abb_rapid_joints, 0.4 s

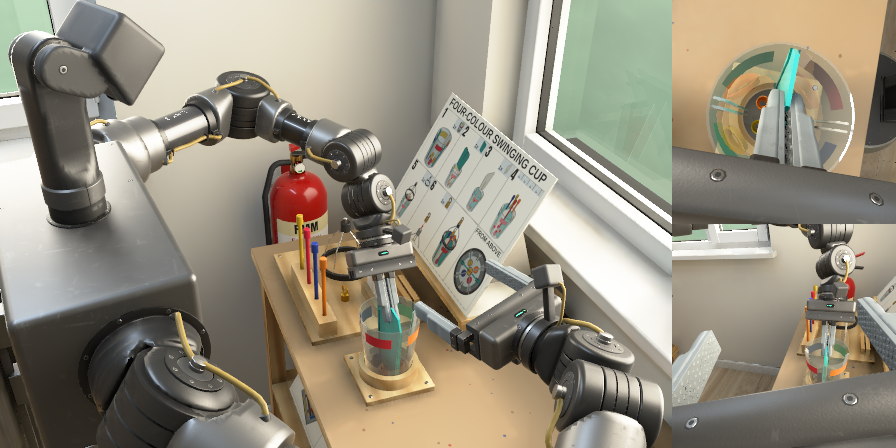R joints 56 51 -43 110 -43 42 -120, 474 -137 367, -14 99 -7, 98 15 14, 110. L joints 87 36 -101 98 -49 17 -123, 522 120 130, -8 -57 -82, -99 14 0, 2. Torso joints 827. Base. Camera 0 -780 947, 36 77 -52, 90 -43 -2
T_ROB_R: MoveAbsJ [56.1,51.0,-43.0,109.6,-43.1,42.4,-119.7], vmax, fine, tool0;
T_ROB_R: g_MoveTo 110.0;
T_ROB_L: MoveAbsJ [87.5,36.1,-101.0,97.8,-49.3,16.9,-123.4], vmax, fine, tool0;
T_ROB_L: g_MoveTo 2.3;
Set_torso [826.9];
Set_base [0.0,0.0,0.0];

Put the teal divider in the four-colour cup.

T_ROB_L: MoveAbsJ [87.5,36.3,-101.0,97.9,-49.3,16.8,-123.5], vmax, fine, tool0;
T_ROB_L: g_MoveTo 20.3;
Set_base [-0.1,0.0,0.0];
